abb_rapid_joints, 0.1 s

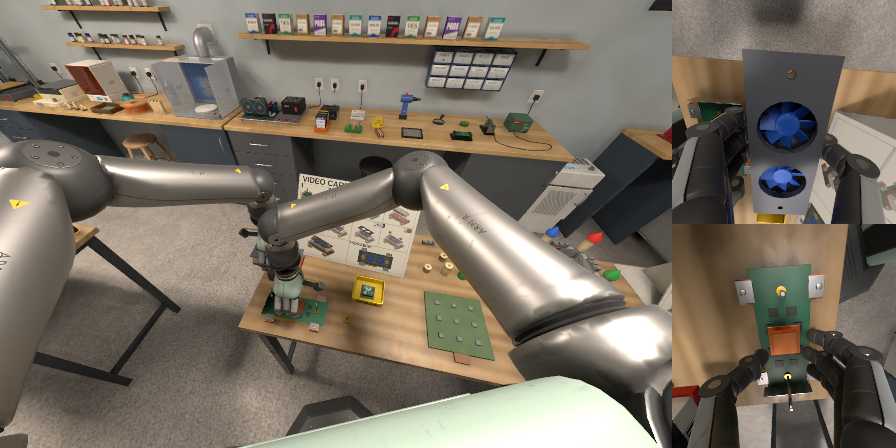R joints 90 0 -113 89 -66 3 19, 453 58 63, -4 2 -100, -93 36 5, 38, tips 0 -27 146, 23 34 146, 0 28 149, -23 34 146. L joints 101 12 -127 81 -58 16 -42, 588 98 98, 0 1 -100, 93 -37 0, 52, tips 0 36 145, 23 -34 147, 0 -34 147, -23 -34 147. Torso joints 781. Base. Head -10 46. Camera 137 -13 708, 68 -12 -72, -17 -98 0
T_ROB_R: MoveAbsJ [89.9,0.2,-112.5,88.5,-66.2,2.6,19.3], vmax, fine, tool0;
T_ROB_R: g_MoveTo 37.7;
T_ROB_R: Set_thumb [0.0,-27.0,146.2];
T_ROB_R: Set_index [23.0,33.6,146.4];
T_ROB_R: Set_middle [0.0,28.4,149.0];
T_ROB_R: Set_ring [-23.0,34.1,146.3];
T_ROB_L: MoveAbsJ [101.3,12.1,-127.0,80.8,-57.5,15.6,-41.8], vmax, fine, tool0;
T_ROB_L: g_MoveTo 52.0;
T_ROB_L: Set_thumb [0.0,35.7,144.7];
T_ROB_L: Set_index [23.0,-34.2,146.8];
T_ROB_L: Set_middle [0.0,-34.0,146.9];
T_ROB_L: Set_ring [-23.0,-33.7,146.8];
Set_torso [781.2];
Set_base [0.0,0.0,0.0];
Set_head [-10.0,46.1];

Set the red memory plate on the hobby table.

T_ROB_R: MoveAbsJ [94.3,2.1,-110.3,93.3,-68.3,5.2,22.0], vmax, fine, tool0;
T_ROB_R: g_MoveTo 46.6;
T_ROB_R: Set_thumb [0.0,-32.0,145.2];
T_ROB_R: Set_index [23.0,36.6,146.4];
T_ROB_R: Set_middle [0.0,31.4,147.0];
T_ROB_R: Set_ring [-23.0,37.1,146.3];
T_ROB_L: MoveAbsJ [101.4,12.1,-127.0,80.9,-57.5,15.6,-41.7], vmax, fine, tool0;
T_ROB_L: g_MoveTo 37.0;
T_ROB_L: Set_thumb [0.0,8.6,136.9];
T_ROB_L: Set_index [23.0,-18.4,143.9];
T_ROB_L: Set_middle [0.0,-18.8,143.9];
T_ROB_L: Set_ring [-23.0,-18.5,143.8];
Set_torso [782.1];
Set_base [-0.1,-0.1,0.0];
